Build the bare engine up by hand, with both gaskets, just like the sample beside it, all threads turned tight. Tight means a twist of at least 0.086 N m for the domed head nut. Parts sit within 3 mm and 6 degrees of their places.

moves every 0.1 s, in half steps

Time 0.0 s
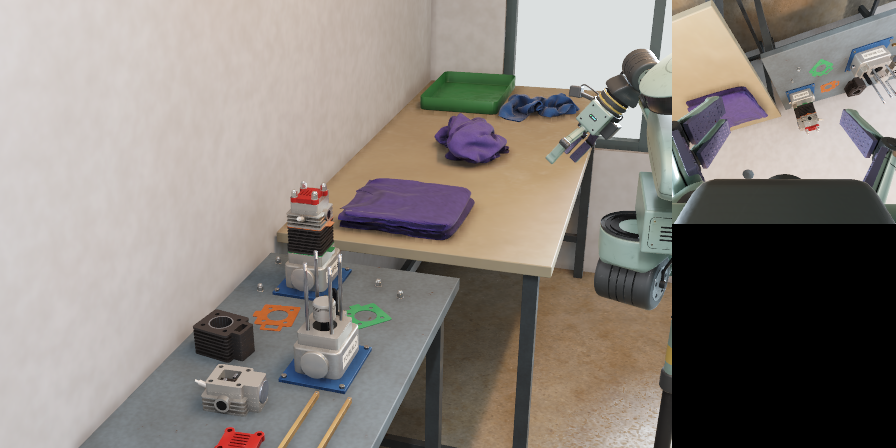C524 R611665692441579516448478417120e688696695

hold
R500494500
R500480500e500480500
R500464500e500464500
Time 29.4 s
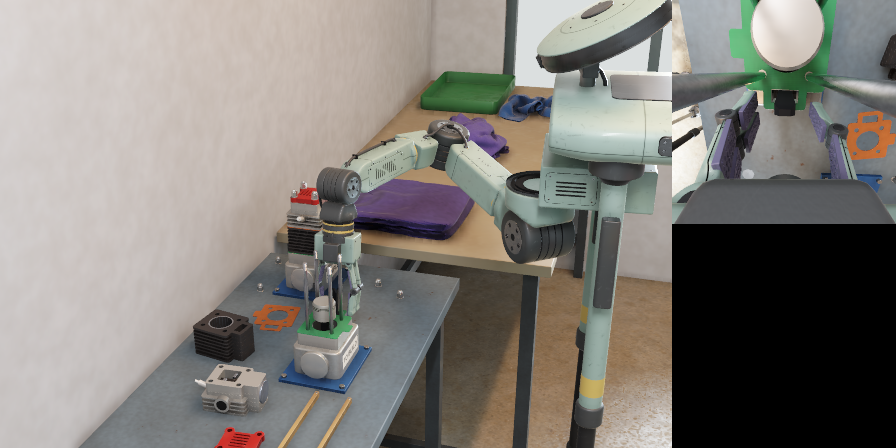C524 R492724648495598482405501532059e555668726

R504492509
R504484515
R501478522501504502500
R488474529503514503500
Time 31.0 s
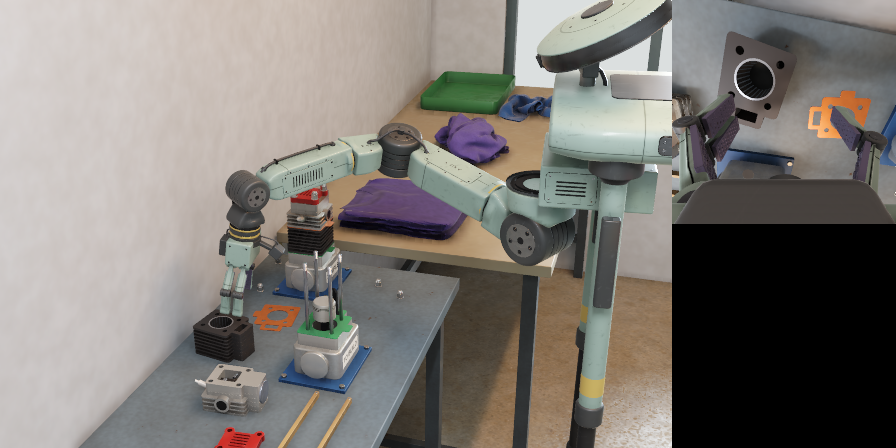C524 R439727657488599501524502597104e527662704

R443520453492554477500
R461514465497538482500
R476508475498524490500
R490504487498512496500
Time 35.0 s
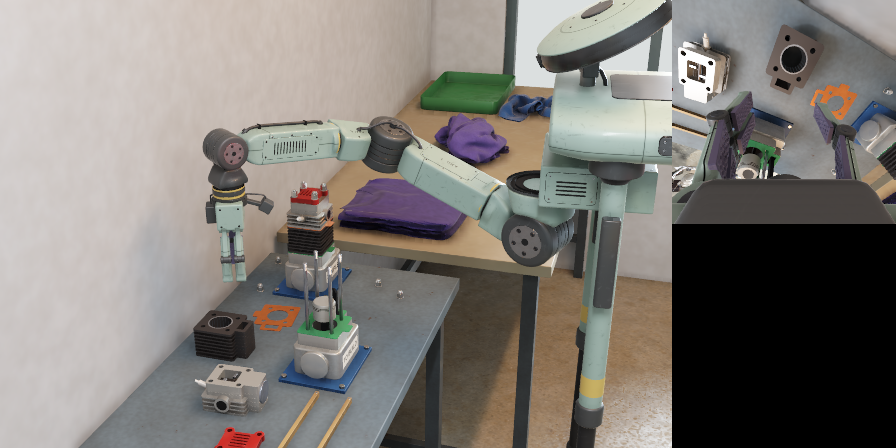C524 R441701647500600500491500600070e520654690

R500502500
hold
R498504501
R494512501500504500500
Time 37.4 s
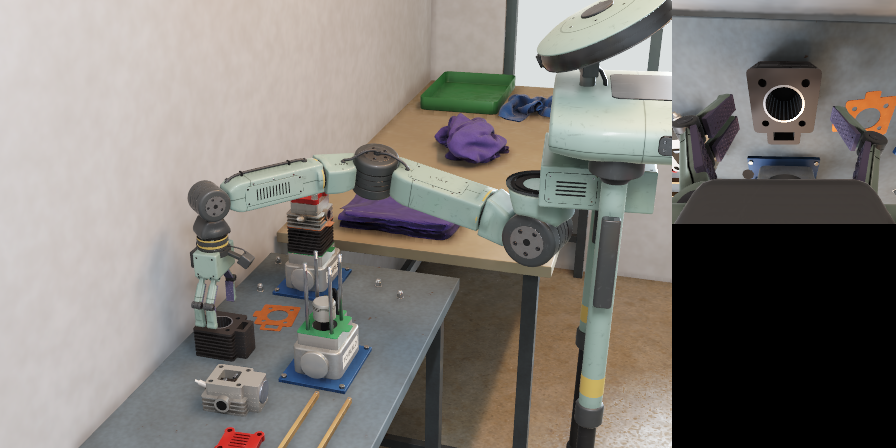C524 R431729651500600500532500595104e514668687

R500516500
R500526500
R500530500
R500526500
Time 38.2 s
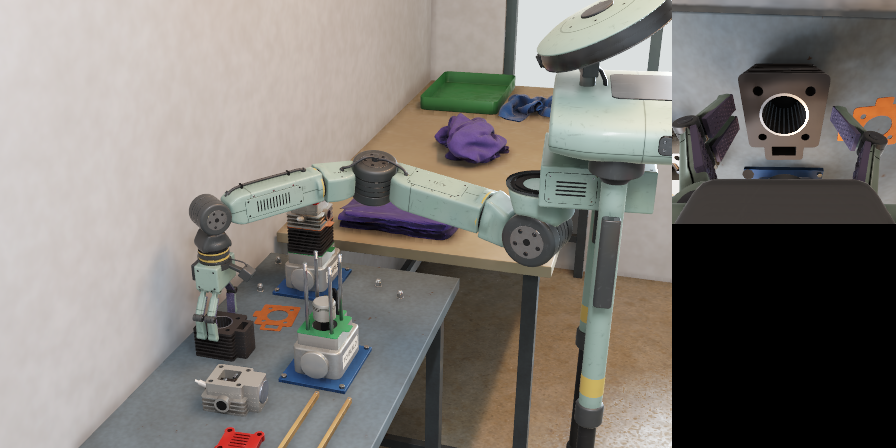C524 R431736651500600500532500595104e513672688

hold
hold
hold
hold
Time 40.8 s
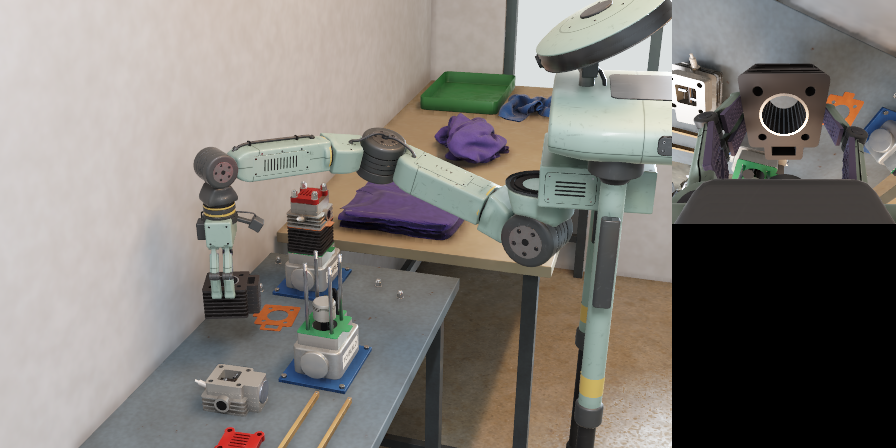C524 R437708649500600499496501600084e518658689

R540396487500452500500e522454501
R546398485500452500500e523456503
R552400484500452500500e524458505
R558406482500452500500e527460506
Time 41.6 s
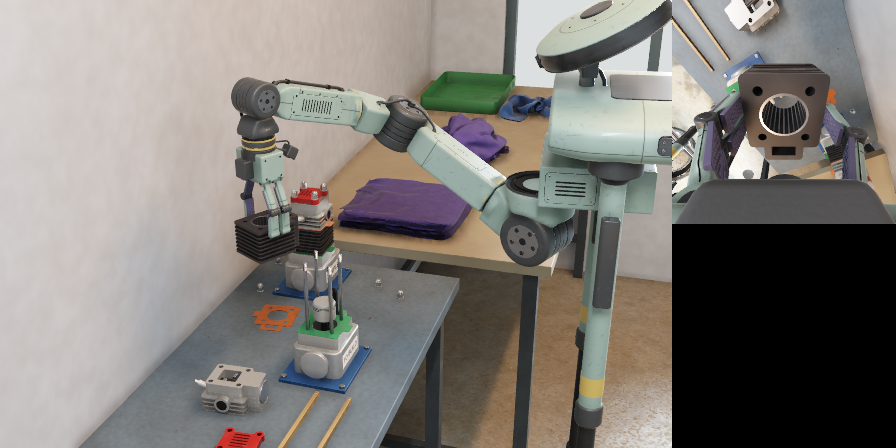C524 R460674641500600500432500573084e528643693

R589458469500452500500e530486524
R588478471499456498500e526496526
R582494474499460498500e520504526
R567506478499466498500e514508522
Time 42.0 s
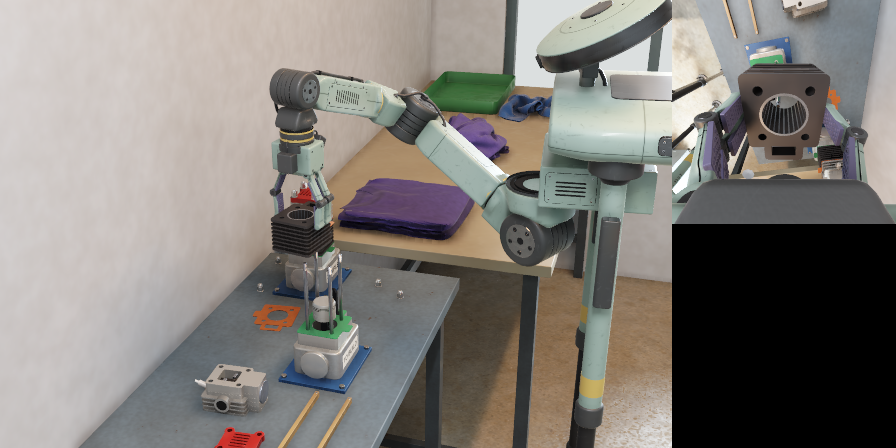C524 R479670634500600500411500546084e534641698

R549508483499474498500e507510517
R530508489501484497500e502508510
R515504494e500506504
R504498498500498500500e501502502
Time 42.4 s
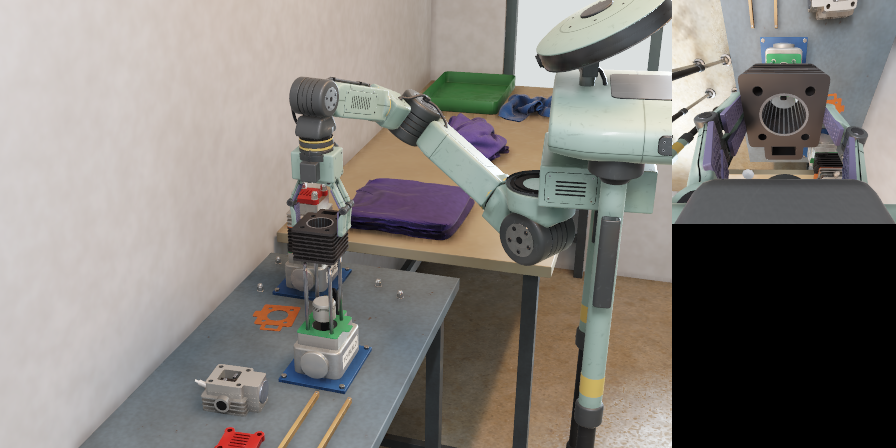C524 R486673632500600500406501534084e535643701

Re503500501
hold
hold
R502494499502502499500
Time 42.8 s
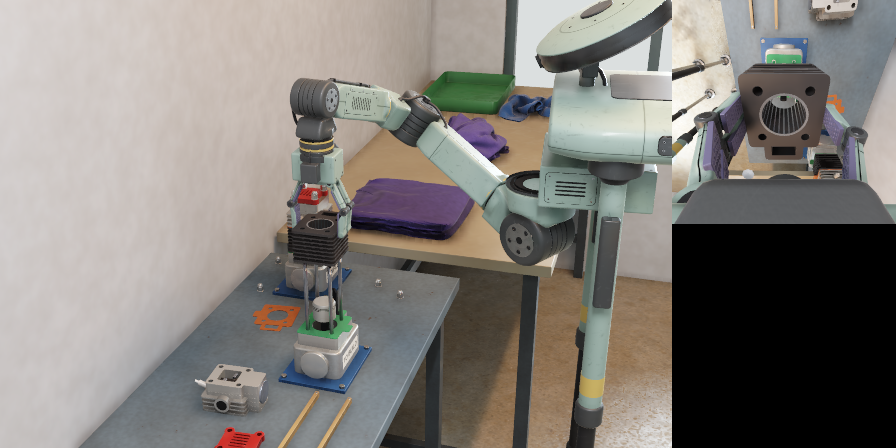C524 R486673632500600499406500534084e535644701

R504498500
R504500500
R503502501
R500504500
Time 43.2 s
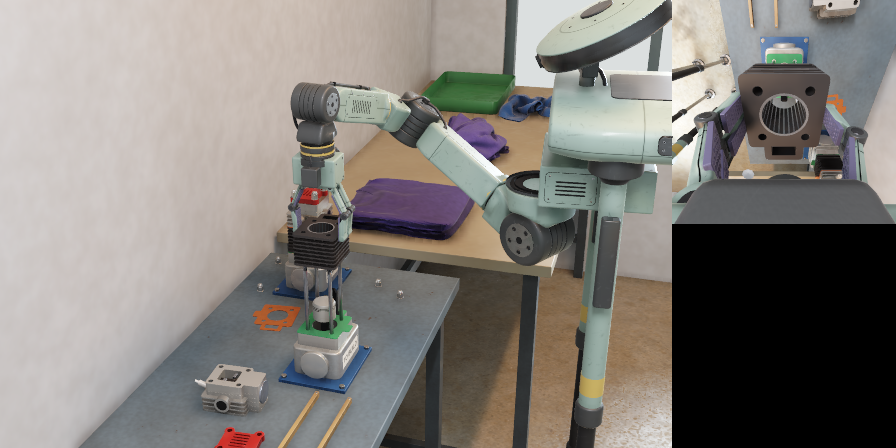C524 R486675632500600500406500534084e535644702

R502502499
R502498499
hold
hold
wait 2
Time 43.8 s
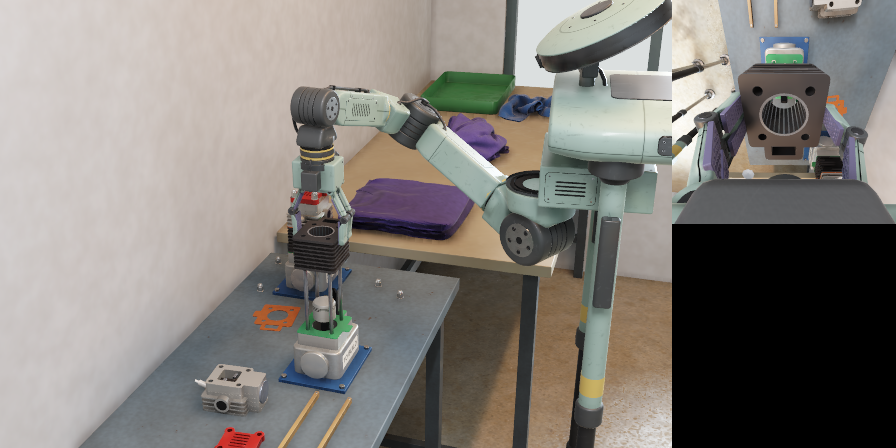C524 R486677632500600500406500534084e534645702

R502490499503500501500
R503488501
hold
hold
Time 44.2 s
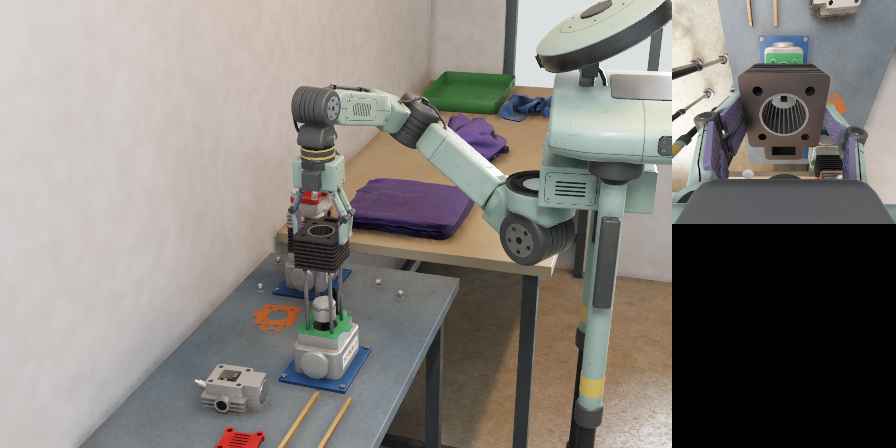C524 R486677632500600501406500534084e534645702

R502490499
R502490499500500500500
R502492499
R502500499
R502512499e502506506
R503530501e502512510
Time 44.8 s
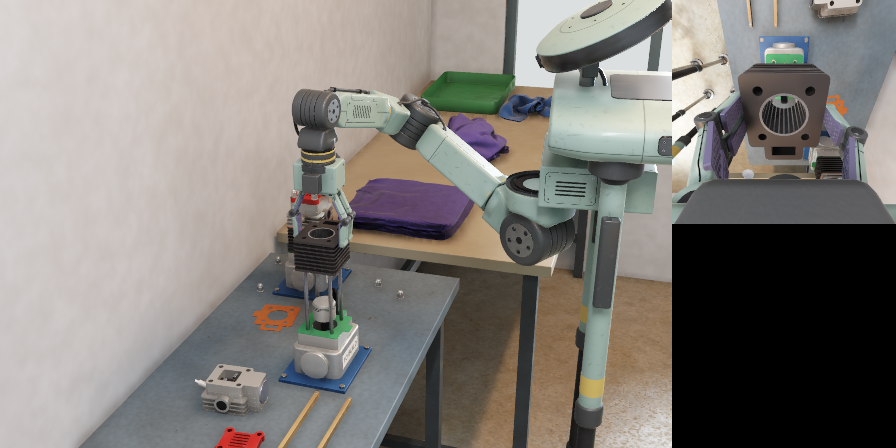C524 R486679632500600500406500534084e534646703

R501544502e500520515
R500554500e497524514
R502558499e497526514
R502560499500500500500e497528514
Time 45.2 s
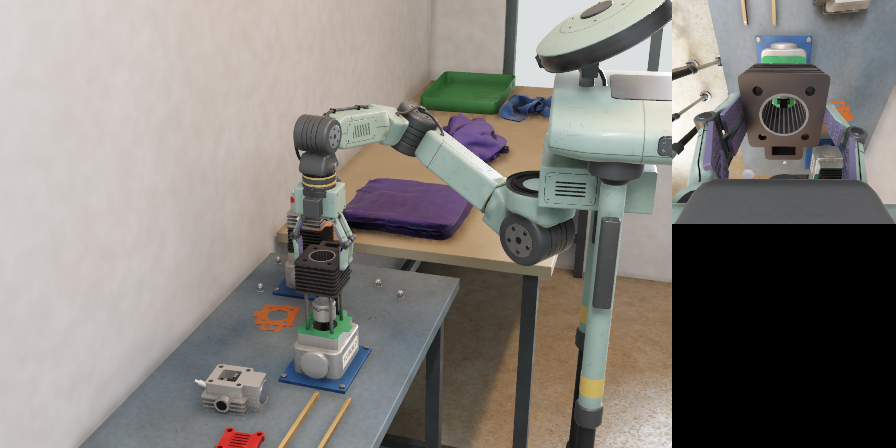C524 R486692632500600500406500534084e534652706

R502558499e497528514
R502558499e497528512
R502554499e498524512
R502544499e497522508
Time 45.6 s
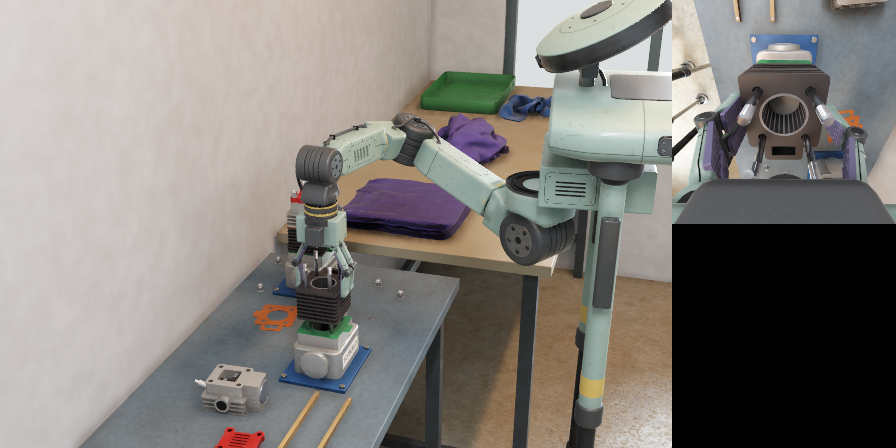C524 R486706632499600500406499534084e533658708

R502530499e498514505
R502516499e497512503
R502502499e498504501
R502496499500498500500e503496503
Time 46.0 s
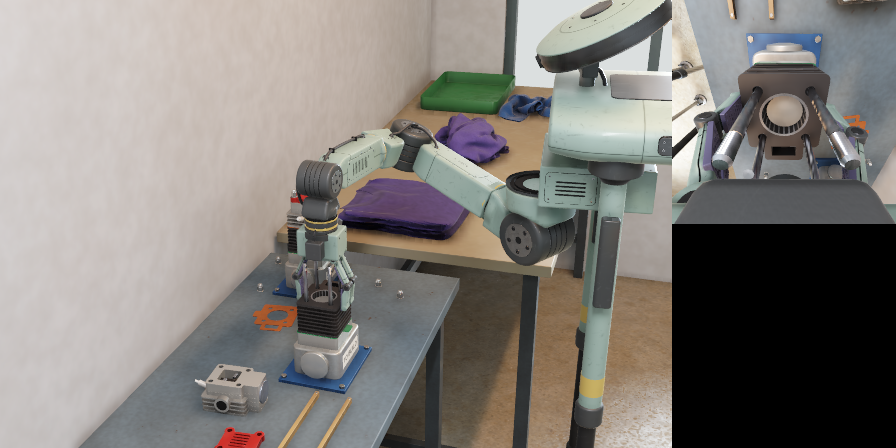C524 R486712631500600500406500534084e532661709

Re503496503
hold
hold
R500492500500500500500
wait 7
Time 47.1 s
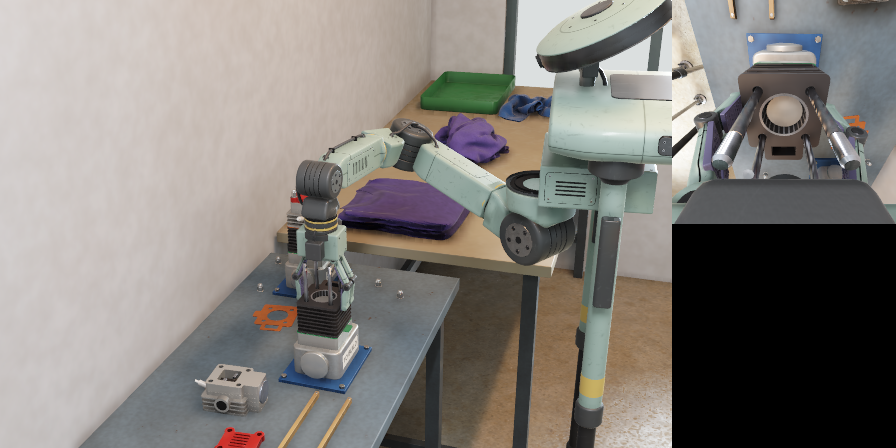C524 R486712631500600500406500534084e532661709

R500500500500500500514
hold
hold
hold
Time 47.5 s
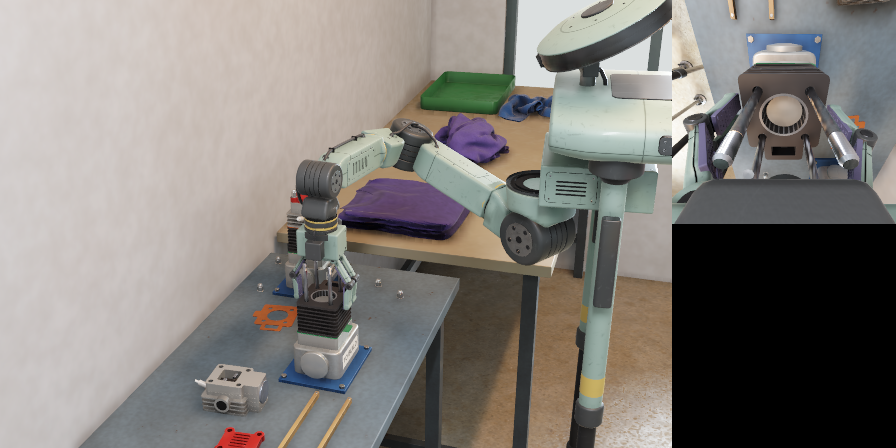C524 R486712631500600500406500534098e532661709

hold
hold
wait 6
R500498500
R500492500
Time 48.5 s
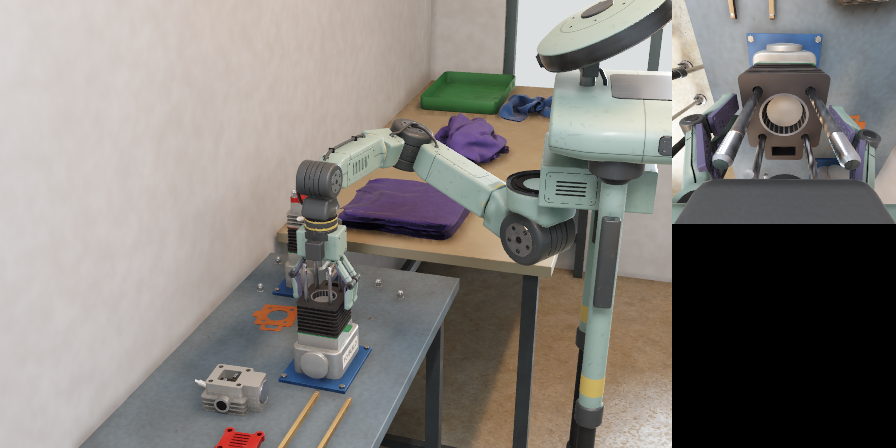C524 R486711631500600500406500534098e532661709

R500480500
R500470500498500501500
R500458500
R501448502500504500500
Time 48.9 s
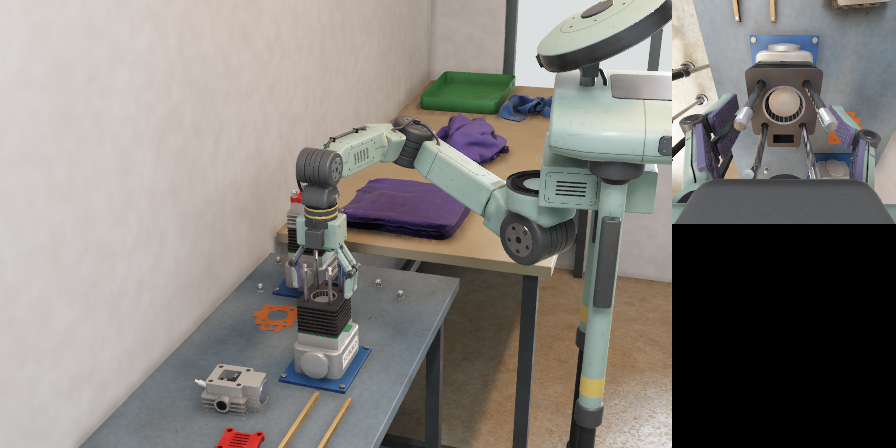C524 R486704632499600499406500534098e533659709

R502436506500514504500e518460497
R505428511500526511500
R507418521499540518500
R504412529496554521460
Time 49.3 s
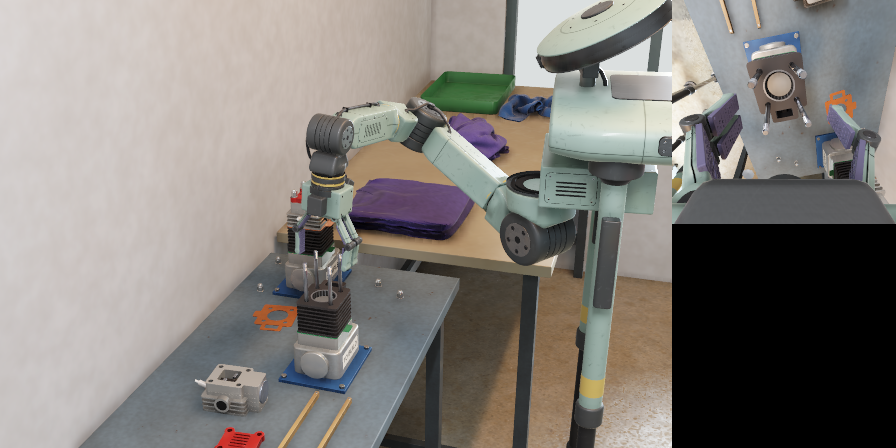C524 R487688635490599500417491555098e539650709

R499410539491564525460e549470523
R494412548488570529460e552478526
R482430560486570528460e559478527
R468448568482572525460e549496527
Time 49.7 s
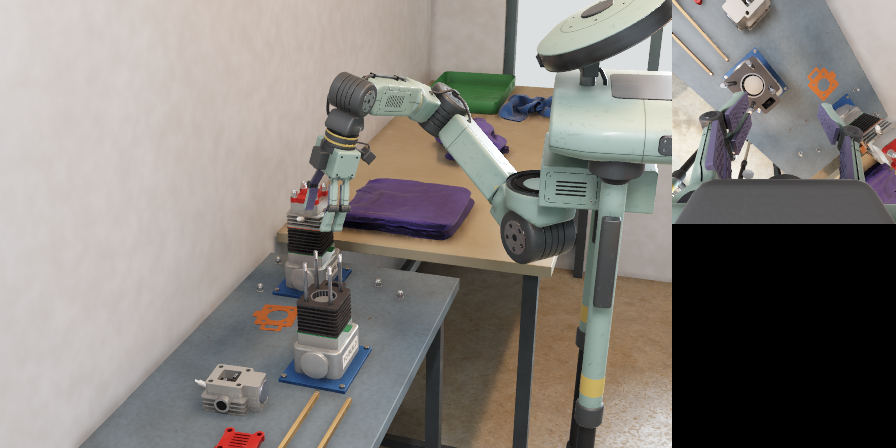C524 R485671646470595501456485589074e551644714

R453482568480570519460e521526528
R443516566478570516460
R440546558477570508464
R442568549477568501500
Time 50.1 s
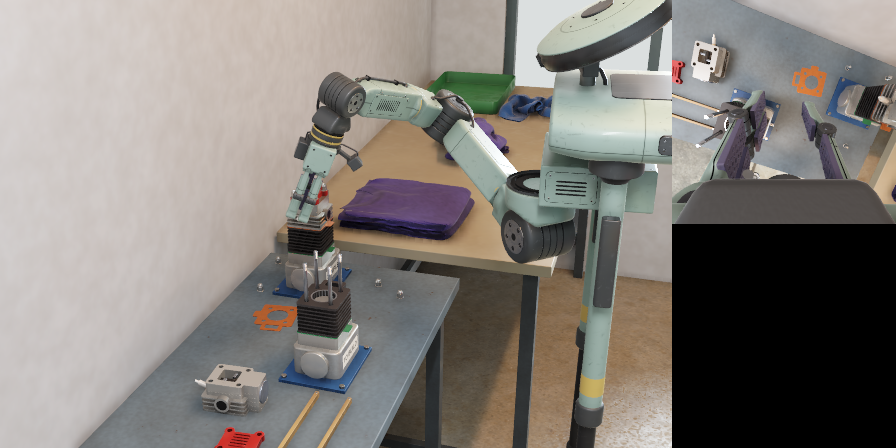C524 R474676659463593503506499600037e554649719

R444584537477568497500e489524505
R447594529475570493500e481526502
R452598520475570493500e473530498
R455602517477572492500e468534496
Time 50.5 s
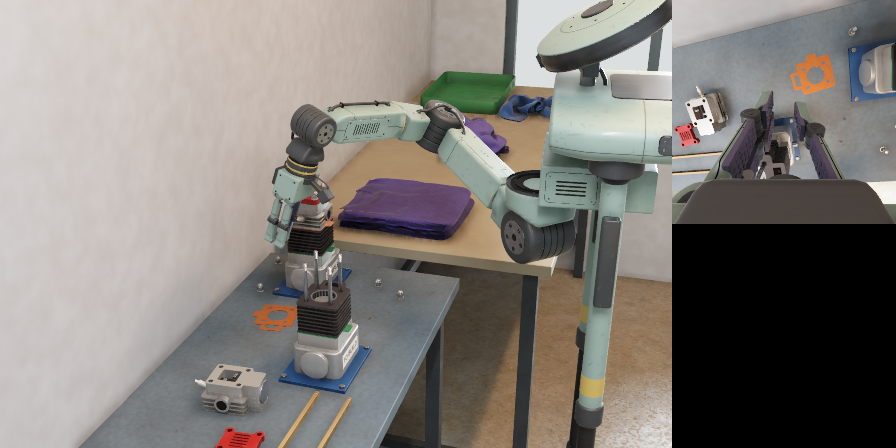C524 R463695665469595504554514583024e550655720

R457604512478572490500e465538493
R460606508478572490500e464540492
R465606504481570491500e463542490
R467606503483570492500e462546488
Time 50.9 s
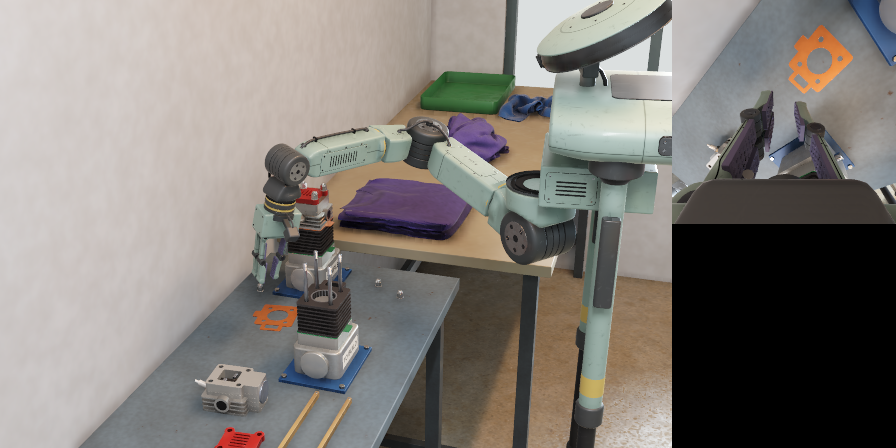C524 R455717667478598503589518542024e542663718

R467604499485570491500e461546484
R469604498485570491500e462550483
R475592498488564492500e466542482
R480576498491552495500
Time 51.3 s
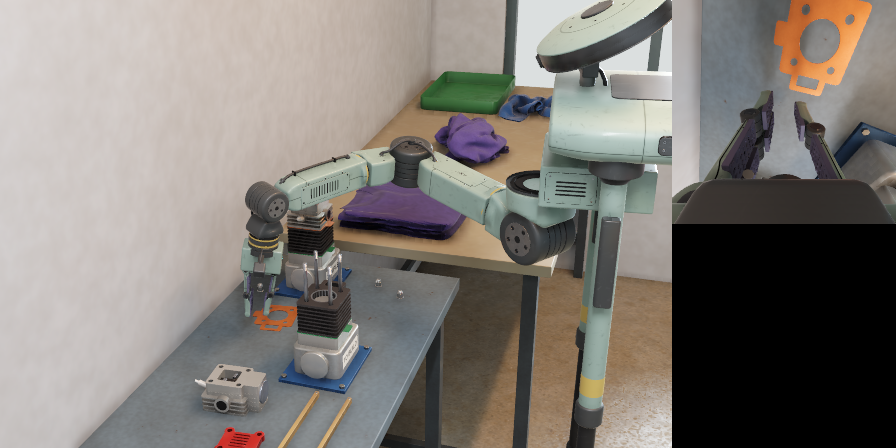C524 R449737667486599502599514494024e534673714

R486552497497536497500
R491532499497522499500
R496514500497512499500
hold
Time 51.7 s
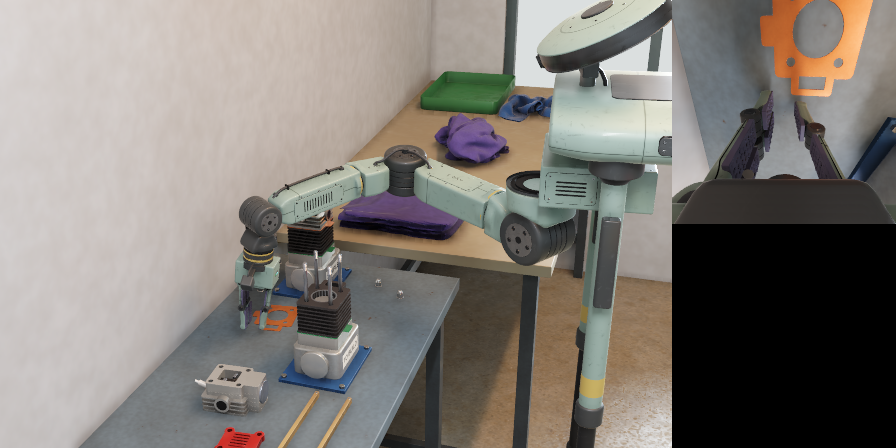C524 R447743667488599502597512479024e531677712

hold
hold
R500508500
R500516500
R502520499
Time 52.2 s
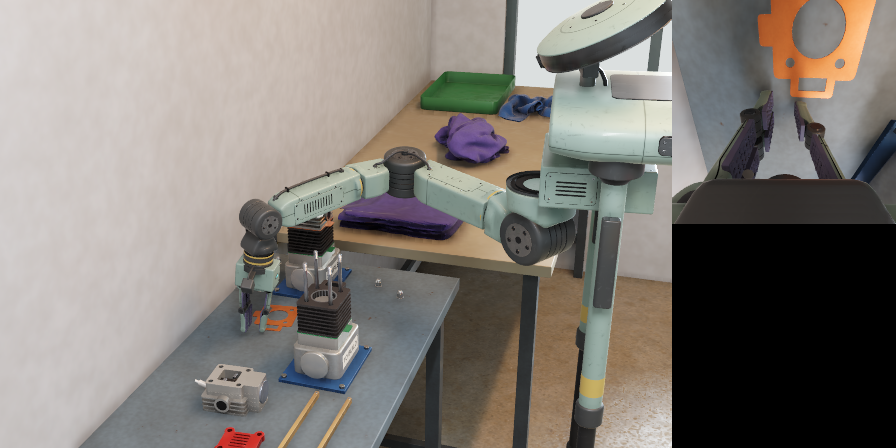C524 R447746667488599502597512479024e531678712

R500516500
R501510506
R502504514500504500500
R501504528500508500500
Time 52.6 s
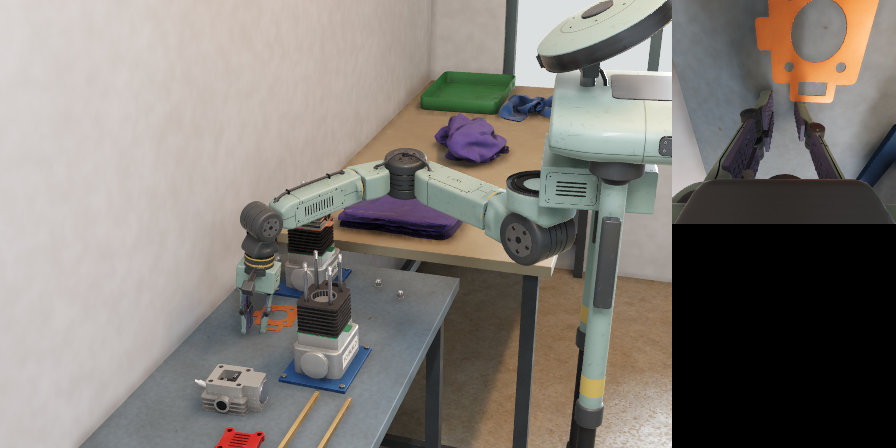C524 R447747668488599502597512477024e532679713

R501504539500510500500e514494512
R504504544502512499500
R505504541502514499500
R503504538500512500500
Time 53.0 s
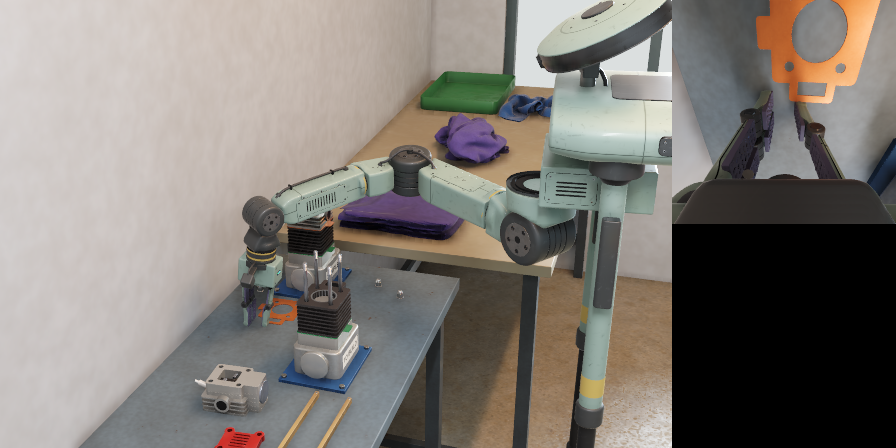C524 R448747676489599504594512469024e534678715

R502504530500508500500
R502504519500506500500
R501504508
R500502504
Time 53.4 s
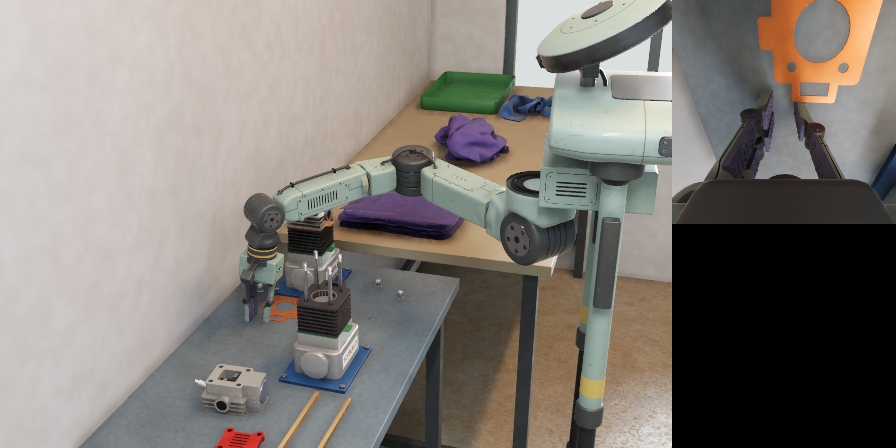C524 R448747679489599503593512465024e536679717

R502498504502500499500
R509490501500500496500
R516484497499500492527
R523484497497498488500
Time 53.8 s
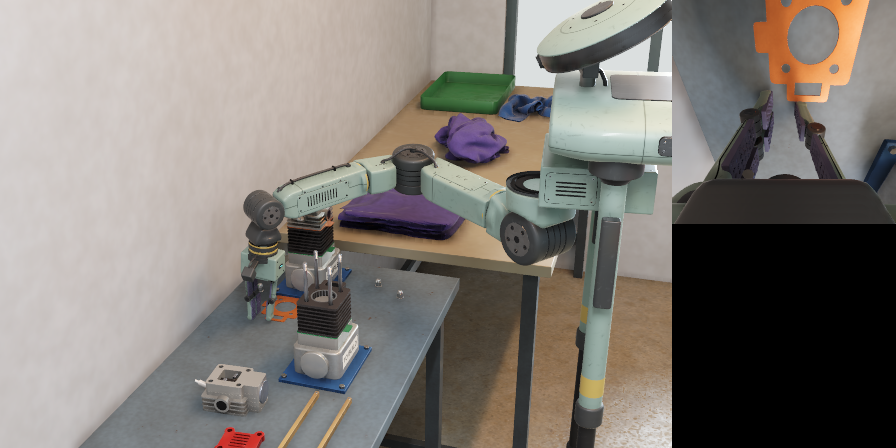C524 R450745679493600503593508465027e536678717

R528492494496498486500
R526502495495500489500
R520508496497500493500
R510506498e500496500
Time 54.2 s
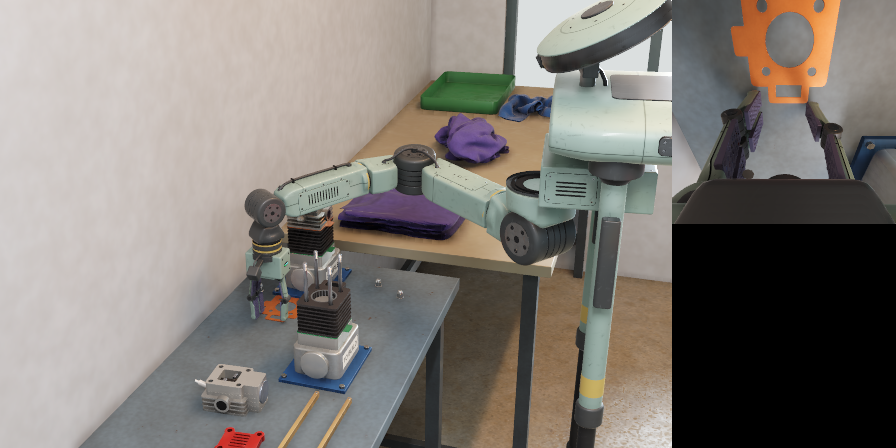C524 R455745678499600500594501466051e537679717

hold
R500500500
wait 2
R502502499
R506506498499500498500
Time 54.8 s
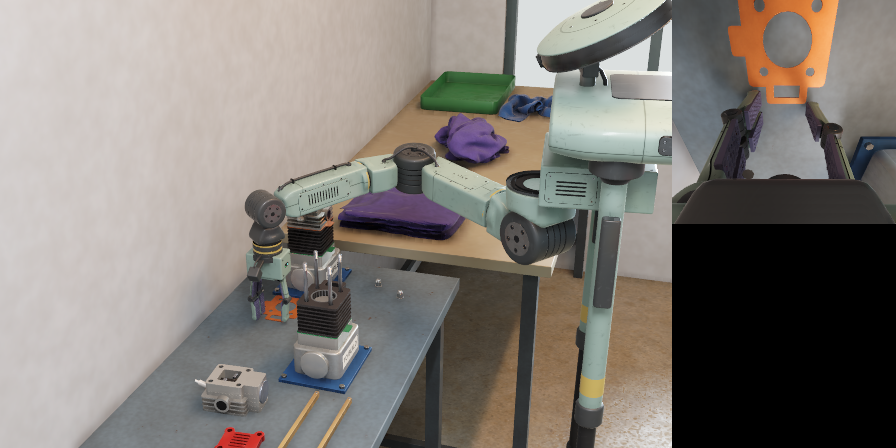C524 R455745678500600500594500466051e537678717

R506508498
R502510499499500498500
R500510500499500498500
R500510500
